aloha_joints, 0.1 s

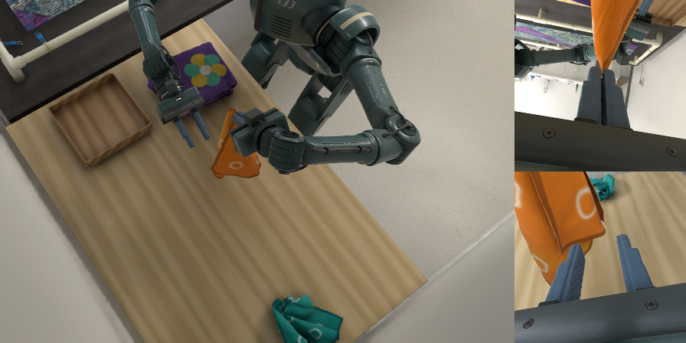R joints 67 18 -72 93 -86 34 -33, 465 163 1007, 8 94 -33, 99 -5 10, 34. L joints 120 66 -92 83 150 -96 120, 418 270 1219, -7 -79 -61, 100 -9 0, 2. Torso joints 360. Base. Camera 789 751 2298, -28 -30 -91, -80 60 4
[2.101, 1.149, -1.609, 1.451, 2.621, -1.673, 2.086, 0.02, 1.177, 0.307, -1.260, 1.629, -1.495, 0.590, -0.569, 0.31, 0.360, 0.000, 0.000, 0.000]

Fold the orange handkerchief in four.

[2.102, 1.149, -1.609, 1.452, 2.621, -1.674, 2.087, 0.00, 1.209, 0.356, -1.342, 1.775, -1.819, 0.499, -0.120, 0.28, 0.360, 0.000, 0.000, 0.000]
